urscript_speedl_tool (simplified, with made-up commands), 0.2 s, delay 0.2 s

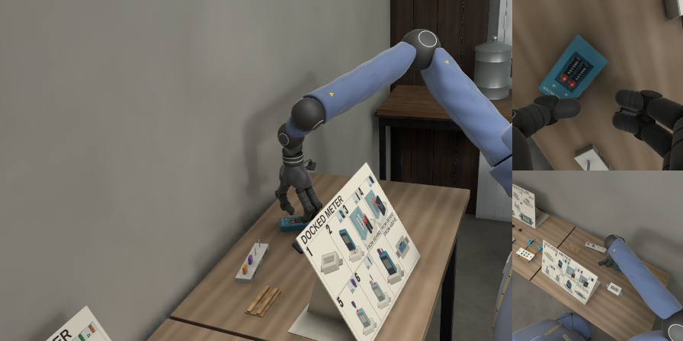R 46 833 1519, 1 100 1, 62 0 -79, 38, tips 0 -31 159, 15 29 160, -15 29 160. Base. Camera 894, -4 40 91, 100 10 0

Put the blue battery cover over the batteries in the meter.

speedl(in_tool([-0.075, 0.043, 0.000, 0.02, -0.03, -1.31]), a=5)
rq_move(192)
set_thumb([0.000, 0.000, 0.000])
set_index([0.000, 0.000, 0.000])
set_middle([0.000, 0.000, 0.000])
set_base([0.000, 0.000, 0.00])
